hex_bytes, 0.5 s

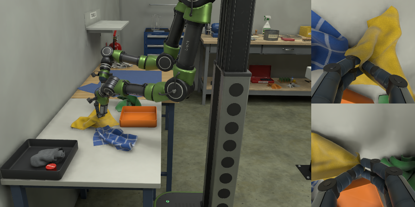R -285 569 1569, 0 100 1, 23 -1 97, 0, tips 0 -7 145, 12 4 147, -12 2 147. L -290 609 1373, -22 95 22, -60 -31 74, 0, tips 0 8 145, 12 -4 147, -12 -2 147. Base. Camera 686, 0 37 93, 100 -1 0

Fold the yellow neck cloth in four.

76271E66C82C893822FFF80080080080080080080080080085B7B05E58DF8328CEFFF800800800800800800800800800800800800
